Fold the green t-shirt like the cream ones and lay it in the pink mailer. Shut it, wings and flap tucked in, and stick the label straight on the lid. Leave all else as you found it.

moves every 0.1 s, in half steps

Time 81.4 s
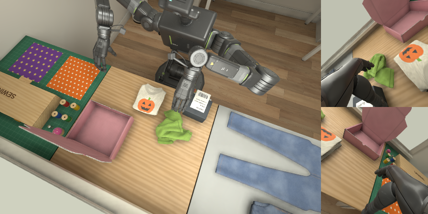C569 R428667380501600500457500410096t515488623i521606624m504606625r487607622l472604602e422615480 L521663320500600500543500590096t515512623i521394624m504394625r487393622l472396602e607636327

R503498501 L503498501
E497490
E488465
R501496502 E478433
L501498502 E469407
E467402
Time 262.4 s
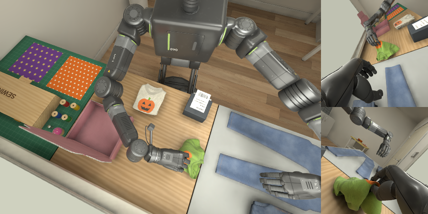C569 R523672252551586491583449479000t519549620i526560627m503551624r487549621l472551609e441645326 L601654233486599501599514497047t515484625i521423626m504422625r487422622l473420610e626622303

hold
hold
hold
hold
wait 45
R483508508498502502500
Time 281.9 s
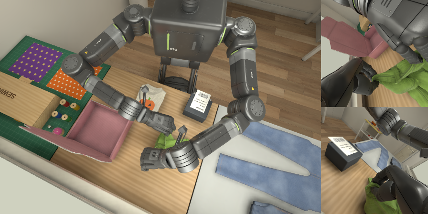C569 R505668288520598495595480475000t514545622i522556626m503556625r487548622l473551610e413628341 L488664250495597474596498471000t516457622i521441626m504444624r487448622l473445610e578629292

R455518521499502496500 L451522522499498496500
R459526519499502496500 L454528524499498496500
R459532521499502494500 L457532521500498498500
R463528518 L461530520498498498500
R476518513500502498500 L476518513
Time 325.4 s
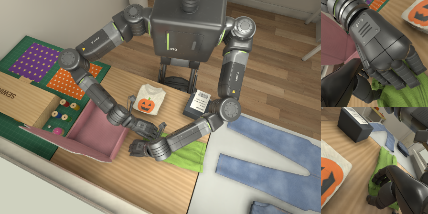C569 R483692288507600497594493467037t515521624i521572625m504572625r487572622l472574610e406631351 L475692265502599488596495472042t514482624i521425625m504425625r487425622l473423610e564641297

Rt500504500m500499500r500495500l500496500 Lt501496500i500502500r500505500l500505500
R500502502499500496500t501510498i500494499m500497499r500496500l500497500 L502502500t501488498i500507499m500504499r500503500l500504500
Rt502522494i500489497m500494498r500495500l500495500 Lt502477495i499513498m500506499
R500502502499500496500t502523493i500487497m500493498r500497500l501496500 Lt503475493i499514497m500508498r500503500l500503500
Rt502525490i499485496m500492498r500497500l501497500 Lt504471488i499517495m500511497r500504500l500504500
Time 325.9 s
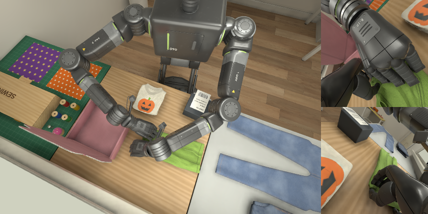C569 R483693288510599497594490467009t517540620i521562623m504566623r487565622l472568610e406632352 L475693264502599488596494472013t516462620i520436624m504431624r487431622l473429610e564641297

R500500502498500498500t502518492i499487496m500492498r500497500l500496500 Lt502481492m500510497r500506500l500506500
R502498502498500498500t502513495r500496500l500496500 Lt501490497i500509498m500507499r500506500l500506500
R502498502499500496500t502511496m500495500r500496500l500496500 Li500510498r500505500l500505500
Ri500488497r500496500l500496500 Lm501504500r500504500l500504500
R502500502500500498500m501495500r500497500 Li500512497m501505499r500504500l500504500
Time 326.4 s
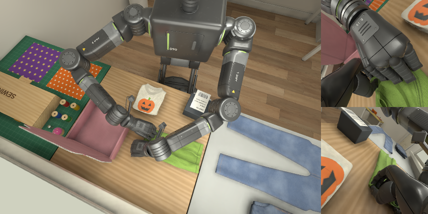C569 R483693288512599496594487468000t516546619i520561624m504560623r487560622l472562610e405632353 L475693264502599488596495472001t517455619i520439624m504439623r487439622l473437610e564641297

R502500502498500498500i500487496m501495499r500497500l500497500 Lt501491497i500511497l500504500
Rt501514494i500486495m500494498r500497500l500497500 Lt501487495i500513496m500506499r500503500
R500500502499500496500r500497500 Lt501484493i499515495m500507498
Rt502517492i499484494m500493497l500498500 Lt501482491i499517494m500508497r500502500l500502500
Rt502520490i498482493m501493497 Lt502480490i499518493m500508497r500502500l500502500
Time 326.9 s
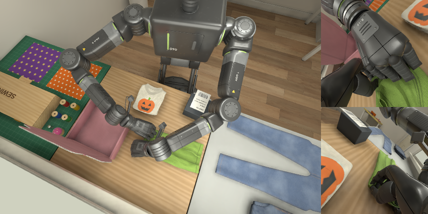C569 R484693288515599495593484468000t516545620i522559625m504558624r487556622l472558610e405633354 L475692264502599488596495472000t517455620i521439625m504441624r487443622l473441610e564641297

R502500502500500498500m501492497r500499500 Li499519493m500508497r500502500
Rt503521489r500499500l500499500 Lt502479489m501508497l500502500
R502500502499500496500t503522489i500480492m500492497r500498500l500498500 Lt502478488i499520492m501509496r500502500
Ll500502500
Rm500492497 Lt502477488i500521492
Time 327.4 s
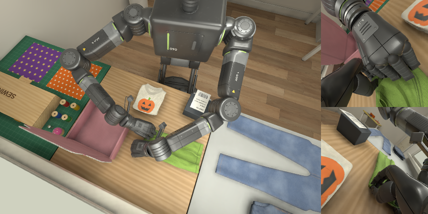C569 R484693288517598494593482468000t516546620i519560625m504557624r487554622l472556610e405634354 L475692264502599488596495472000t517455620i520440625m504442624r487445622l473443610e564641297

Rt504523488i500479492m501491497r500499500l500499500
Rr500499500 Lr500501500
Ri501478491m501491496r500498500l500499500 Lm500510496r500502500l500501500
Rt504524487i502478491m501490496l500498500 Lt501476487i497521491
hold
